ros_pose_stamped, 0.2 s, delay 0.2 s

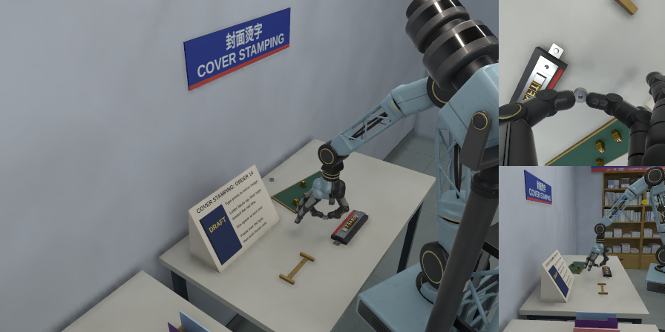R 517 83 85, 2 3 -100, 59 81 4, 13, tips 0 -21 158, 30 99 174, 0 16 161, -30 97 175. Base. Camera -398 897 1067, 74 -41 -53, -49 -87 -2
pose: {position: {x: 0.5168, y: 0.0829, z: 0.0849}, orientation: {x: 0.309, y: 0.951, z: 0.017, w: 0.004}}
gripper: {position: 0.0134}
thumb: {thumb_x: 0.0000, thumb_y: -0.0210, thumb_z: 0.1583}
index: {index_x: 0.0303, index_y: 0.0992, index_z: 0.1741}
middle: {middle_x: 0.0000, middle_y: 0.0157, middle_z: 0.1605}
ring: {ring_x: -0.0303, ring_y: 0.0972, ring_z: 0.1752}
base: {forward: 0.0000, left: 0.0000, turn_left: 0.000}

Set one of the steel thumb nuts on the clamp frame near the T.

pose: {position: {x: 0.4649, y: 0.0481, z: 0.0663}, orientation: {x: 0.528, y: 0.849, z: 0.014, w: 0.008}}
gripper: {position: 0.0000}
thumb: {thumb_x: 0.0000, thumb_y: -0.0144, thumb_z: 0.1551}
index: {index_x: 0.0303, index_y: 0.0952, index_z: 0.1761}
middle: {middle_x: 0.0000, middle_y: 0.0065, middle_z: 0.1559}
ring: {ring_x: -0.0303, ring_y: 0.0942, ring_z: 0.1762}
base: {forward: -0.0001, left: 0.0000, turn_left: 0.000}
